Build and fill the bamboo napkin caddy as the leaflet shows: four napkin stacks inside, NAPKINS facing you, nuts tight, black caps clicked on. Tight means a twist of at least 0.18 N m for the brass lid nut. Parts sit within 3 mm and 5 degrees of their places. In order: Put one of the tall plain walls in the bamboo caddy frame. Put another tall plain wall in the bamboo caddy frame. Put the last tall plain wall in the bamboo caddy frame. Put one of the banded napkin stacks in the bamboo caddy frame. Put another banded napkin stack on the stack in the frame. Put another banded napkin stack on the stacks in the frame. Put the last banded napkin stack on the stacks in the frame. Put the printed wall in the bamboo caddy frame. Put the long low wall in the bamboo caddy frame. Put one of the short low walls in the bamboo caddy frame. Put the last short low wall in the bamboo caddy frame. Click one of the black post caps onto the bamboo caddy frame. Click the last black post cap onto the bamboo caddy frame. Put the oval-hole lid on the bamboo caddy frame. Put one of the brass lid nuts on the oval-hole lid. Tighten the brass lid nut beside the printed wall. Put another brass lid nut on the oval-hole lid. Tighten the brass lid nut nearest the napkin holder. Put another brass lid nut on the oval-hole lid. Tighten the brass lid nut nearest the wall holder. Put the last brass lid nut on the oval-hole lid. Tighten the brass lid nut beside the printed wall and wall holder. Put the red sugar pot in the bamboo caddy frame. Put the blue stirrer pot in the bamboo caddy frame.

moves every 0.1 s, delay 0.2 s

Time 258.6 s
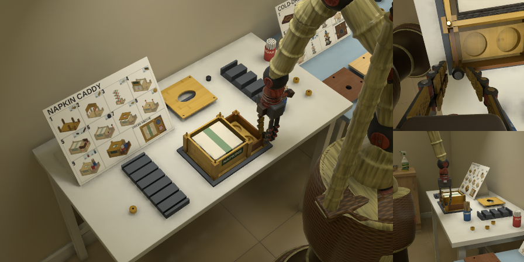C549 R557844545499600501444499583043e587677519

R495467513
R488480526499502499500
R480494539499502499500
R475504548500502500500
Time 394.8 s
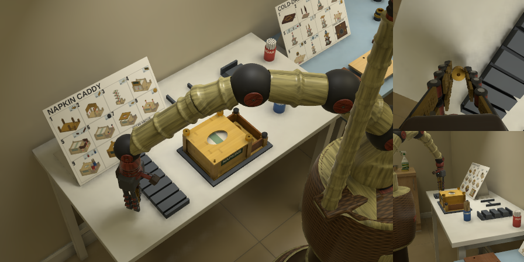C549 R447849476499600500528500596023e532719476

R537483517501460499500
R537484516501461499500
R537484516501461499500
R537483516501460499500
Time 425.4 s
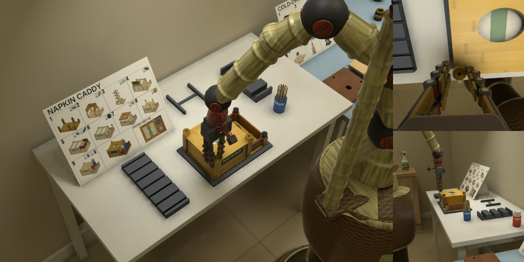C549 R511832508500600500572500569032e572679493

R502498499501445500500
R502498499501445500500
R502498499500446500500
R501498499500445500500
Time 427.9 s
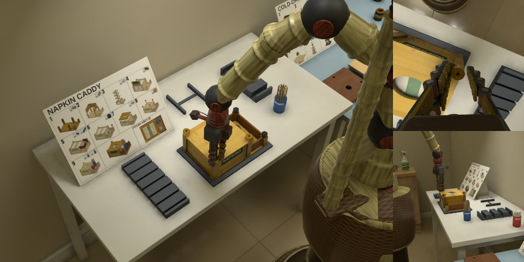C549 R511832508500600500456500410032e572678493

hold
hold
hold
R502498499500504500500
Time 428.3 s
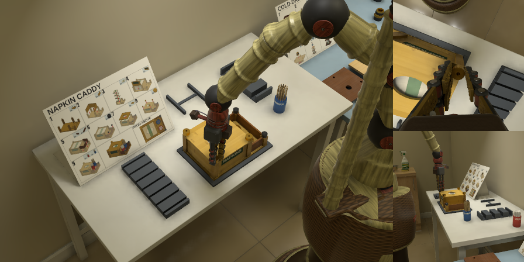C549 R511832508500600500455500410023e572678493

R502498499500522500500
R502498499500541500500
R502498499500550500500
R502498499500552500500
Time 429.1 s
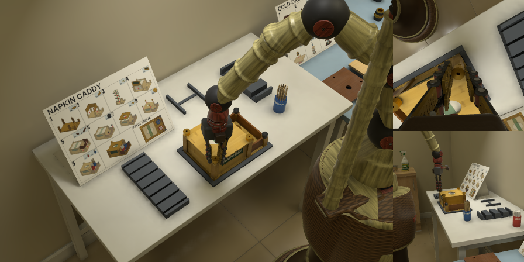C549 R511832508500600500401500487024e573678493

R500499499499552501500
R500498499499553500500
R501498500499552500500
R501498499500552501500
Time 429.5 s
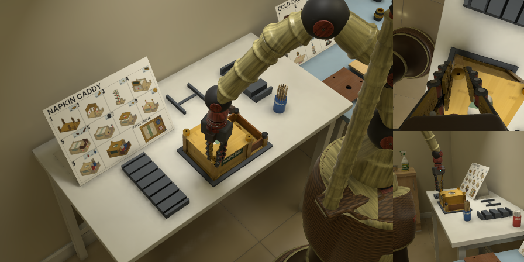C549 R511832508500600500420500560024e572679493

R500498499500552501500
R500498499500552501500
R501499500499552500500
R501499500500552500500
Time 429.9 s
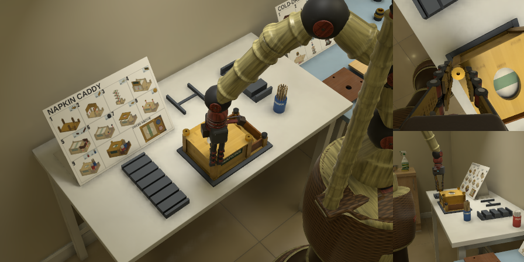C549 R511832508500600500485500599024e572679493

R500498500500552500500
R500498501500552501500
R501498500500552501500
R501498500500552501500
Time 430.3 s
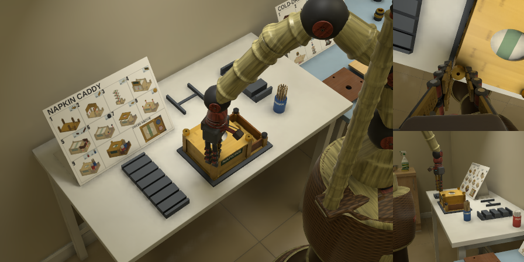C549 R511832508501600500558499582024e572679493

R501498501500553501500
R501498502500553501500
R501498501500553501500
R501498501500552501500
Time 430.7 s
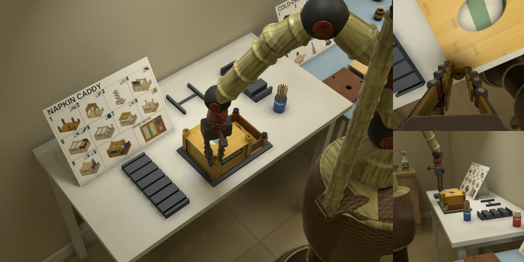C549 R511832508500600500598500518024e572679493

R501498501500552501500
R502499501500548500500
R501499501500531500500
R501499501500512500500
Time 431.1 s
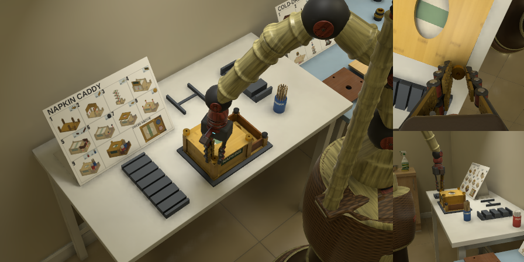C549 R511832508500600500584500445024e572679493

hold
hold
R501498501501523500500
R501498501501546500500
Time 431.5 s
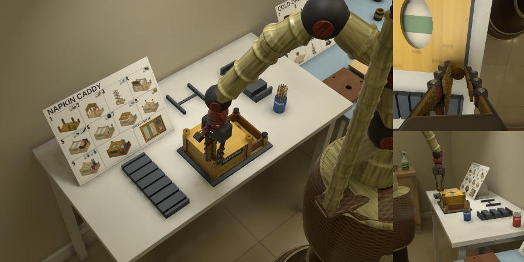C549 R511832508500600499572499431023e572679493

R502498501500556501500
R503499501500553501500
R502499500500533500500
R502499501501512500500
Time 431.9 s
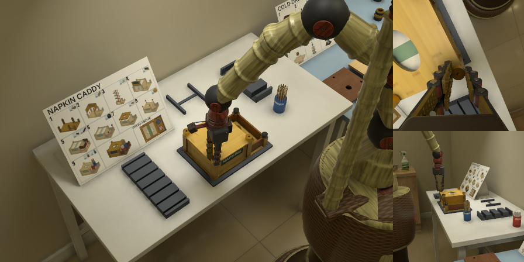C549 R511832508500600499517499401024e573679493

hold
hold
R502498501500500500540
R502498501500500499540
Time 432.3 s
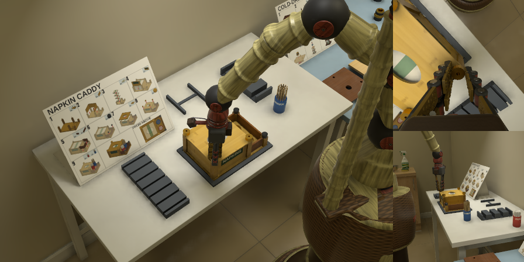C549 R511832508499600500497500400023e573679493

R502498501501500500540
R502498501501500500540
R502499500500500500540
R502499499500500500540
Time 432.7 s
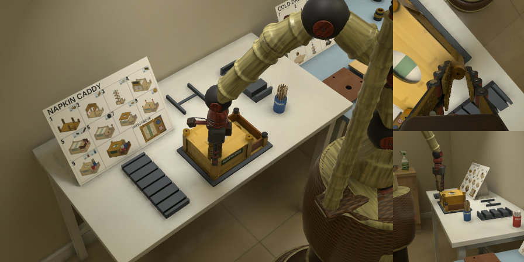C549 R511832508500600500497500400027e573679493

R502498499500500500537
R501498499
hold
hold
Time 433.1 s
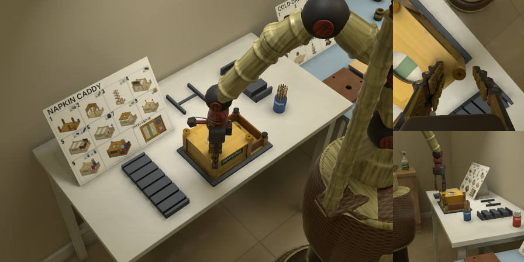C549 R511832508500600500497500400059e573679493

hold
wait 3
R502496500
R504484503
R506472509500501500500
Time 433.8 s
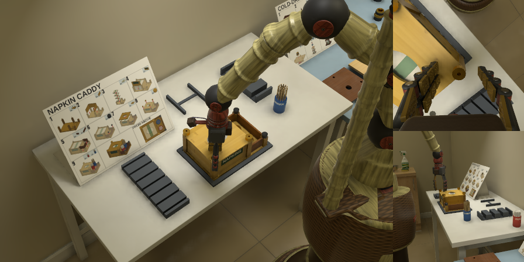C549 R511832508500600500497500400074e573679493

R511468520501503500500
R518473532500505500500
R523483544500505500500
R526492553500505499500
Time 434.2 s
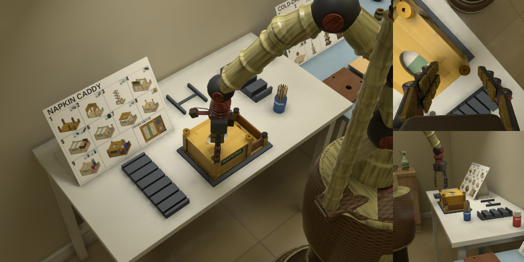C549 R514823513500600500495500400074e579674494

R528499556501505499500
R528502556501506500500
R529504554501505500500
R529505555501505499500
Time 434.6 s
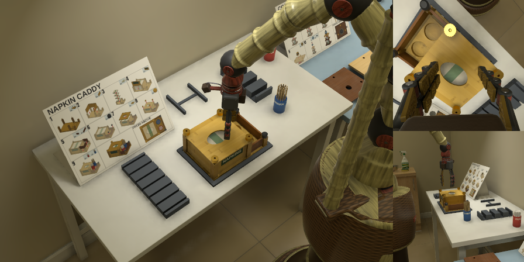C549 R524819534500600499487499401074e586671502

R529506555502505499500
R529505556502505499500
R529505555501505500500
R529505555501505500500
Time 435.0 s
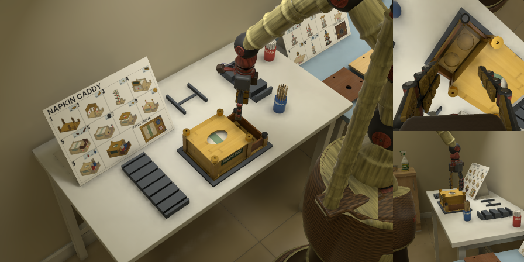C549 R535822558499600499479499402074e589674514

R529505555502505499500
R529505556502506499500
R529505556501506499500
R529506555501505500500
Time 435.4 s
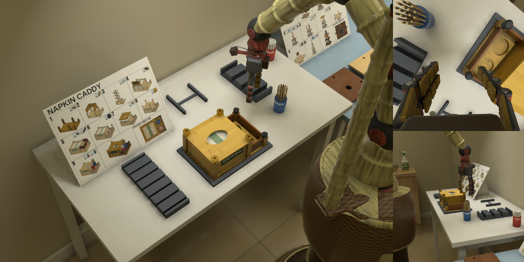C549 R547824582499600499472499404074e592678527

R529505555502505500500
R529505555502505499500
R529505555501505499500
R528506556501505500500
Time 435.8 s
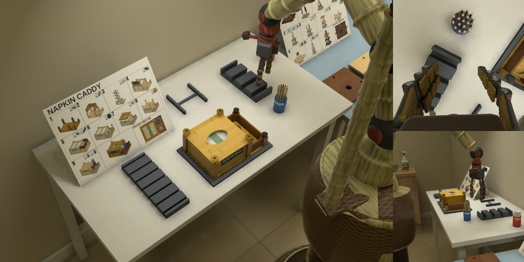C549 R559827606499600499464499407074e596684540

R528505556502505500500
R528505553502505500500
R524504545501504499500
R519503535
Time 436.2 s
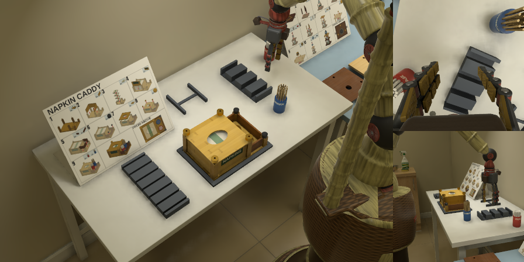C549 R570830630499600499457499410074e601694555

R511501520502501500500
hold
hold
hold
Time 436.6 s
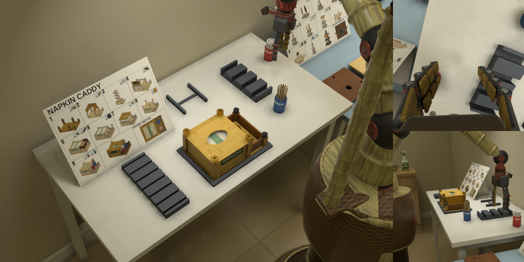C549 R578832646500600499454499411074e604701563

hold
hold
R500500500
hold
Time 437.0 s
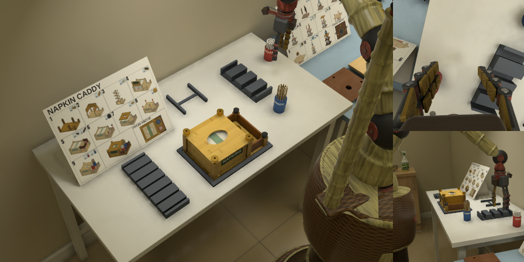C549 R578831645500600501453500412074e604701563

R500499499
hold
hold
hold
R498493515
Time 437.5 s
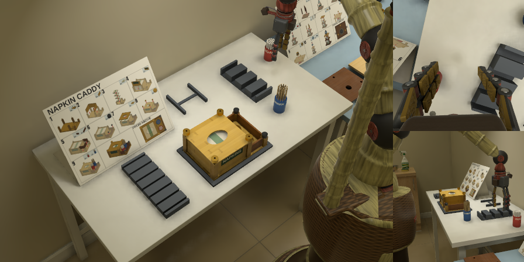C549 R578832646500600501453500411074e604701563

R496487532
R494487542499501500500
R494493543
R495502535
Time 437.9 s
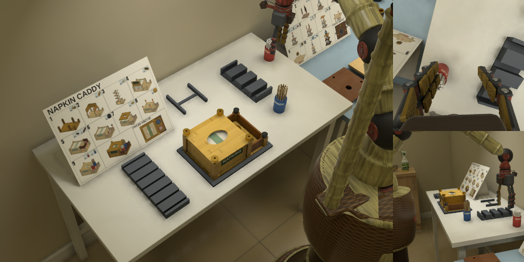C549 R576829655500600500453500412074e604705566

R497512524
R499526512501501500500
R500536505
R500537500
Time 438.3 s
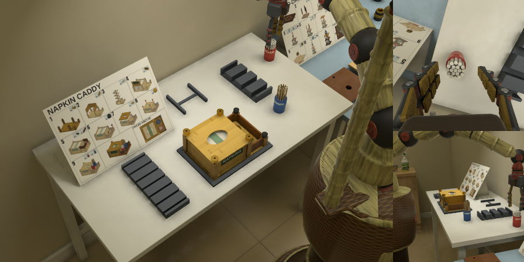C549 R574832669500600499453499412074e602719576

R500530499
R500516499
R501505498
hold
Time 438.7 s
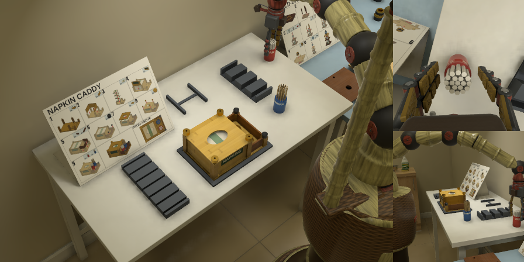C549 R573847670500600499452499412074e601729579

R501498498
hold
hold
hold
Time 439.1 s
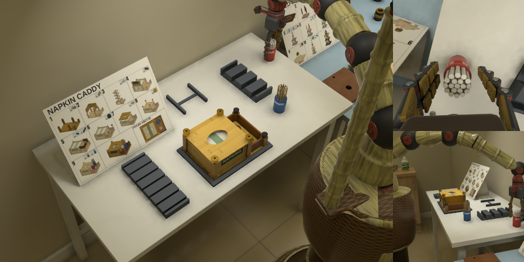C549 R574847670500600500452500412074e601730579

R501497498
hold
hold
hold
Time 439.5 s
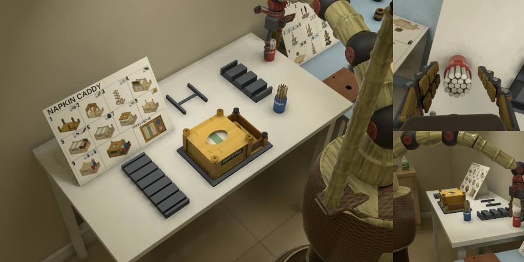C549 R574847670500600500452500412074e601730579

R501498499500500500460
R501498499500500500460
R500498499501500500460
hold
R501498498500500500500
R501498498500500500460
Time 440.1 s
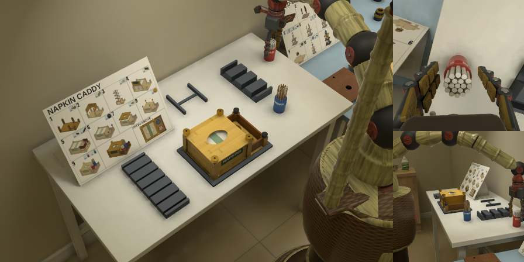C549 R574847670500600500452500412074e601730579

R501498499500500500460
R500498499500500500460
R501498499500500500460
R501498499500500500490
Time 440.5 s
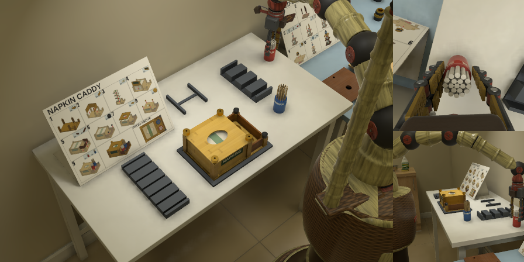C549 R574847670500600500452500412047e601729579

R501496499500500500490
R500486498500498500490
R500475496500496500500
R498475488500491500500
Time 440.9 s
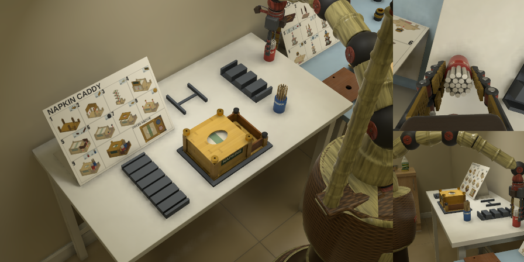C549 R574847670500600500452500412047e601730579

R495483476500487500500
R490489463500485500500
R487491452500484500500
R486492445499484500500
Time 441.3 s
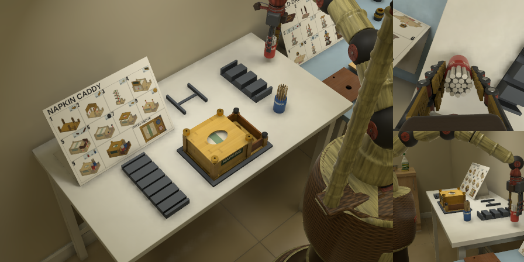C549 R573839665500600500463500407047e601720575

R485491442499484500500
R485491442499484500500
R485491442499484500500
R485491442498485500500
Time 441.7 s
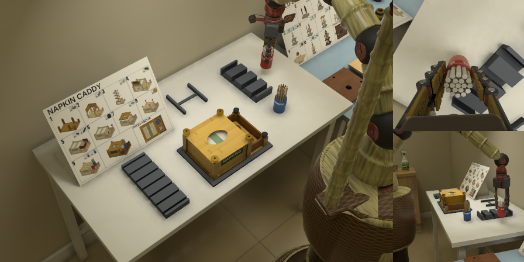C549 R567836642500600501487501401047e598704562

R485491442498485500500
R485492442499484500500
R485492442499484500500
R486491442499484500500
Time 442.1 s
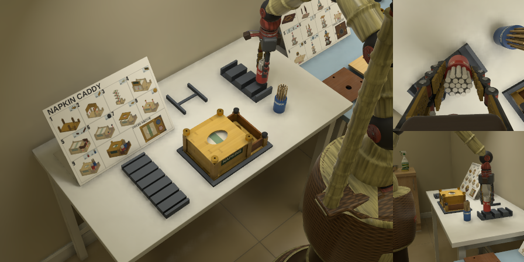C549 R560833617500600501510501401047e595691548

R486491443499485500500
R485491442499485500500
R485491443499484500500
R485492442498484500500
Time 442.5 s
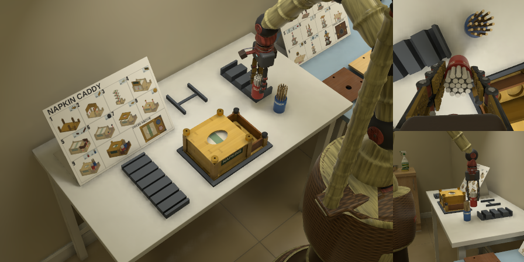C549 R554830592500600501533501406047e593682534

R485492443498485500500
R486491444499487500500
R487492448499489500500
R489493458
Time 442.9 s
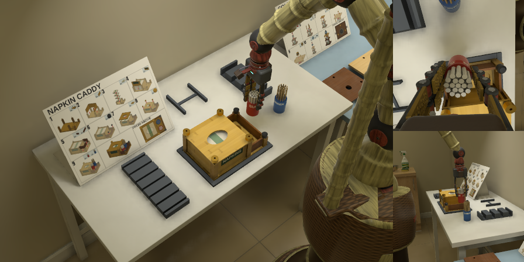C549 R547827567500600501555501416047e592676519

R492495471498498501500
R496496485
hold
hold
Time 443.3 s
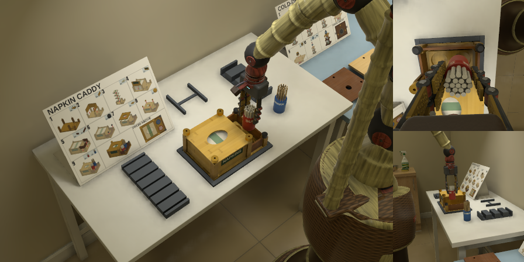C549 R542825549500600501563500422047e592672509

hold
R501508499
R502518498
R503525497
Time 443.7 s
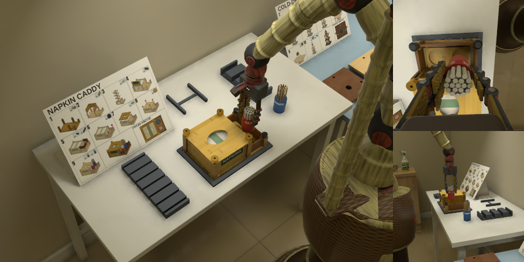C549 R542825548500600499563500422047e592672509

R503525498501500501500
R503522498
R503518498
R502514499
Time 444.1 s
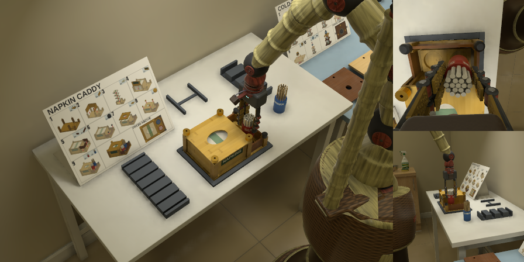C549 R542835547500600500563500422047e587677513

R502511499
R501508500
R501507499
R502503499
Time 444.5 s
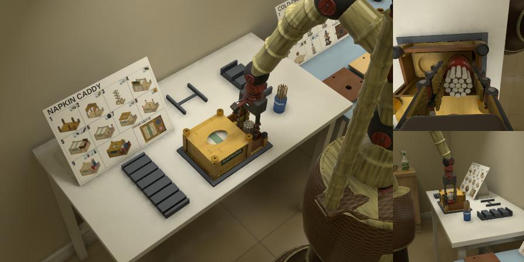C549 R543843547499600500563500422047e583681516

R502501499
hold
hold
R502502499500500500510
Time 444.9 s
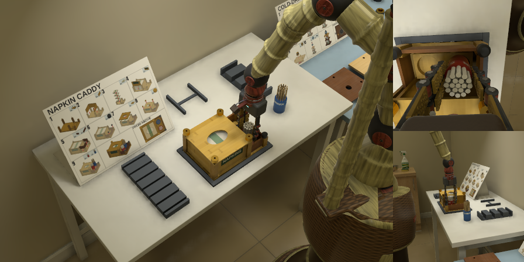C549 R543844547499600500563501422047e582683516

R502502499500500500507
hold
hold
hold
hold
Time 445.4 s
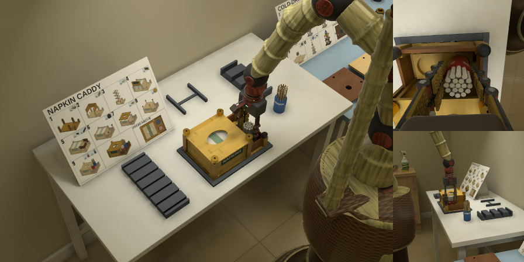C549 R543844547500600500563500422047e582683517

hold
hold
R502490499
R501476499
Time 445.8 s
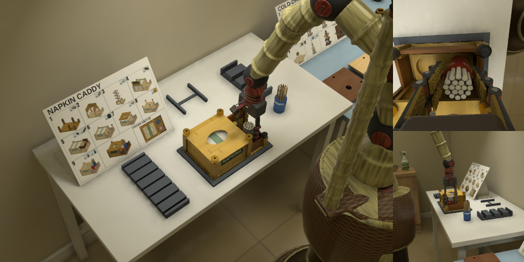C549 R543845547500600500563500422054e582683517

R501461500
R502450501
R506449505500502500500
R510455512500505500500
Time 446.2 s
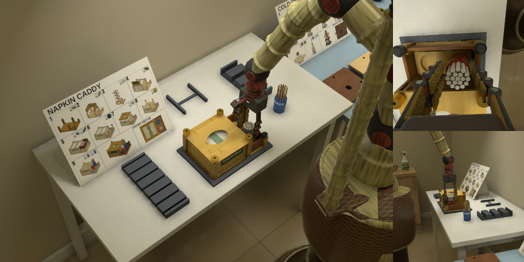C549 R543836547499600500563501422054e587677513

R517467520499507499500
R522477529499510499500
R528488536500512499500
R533497542500513499500
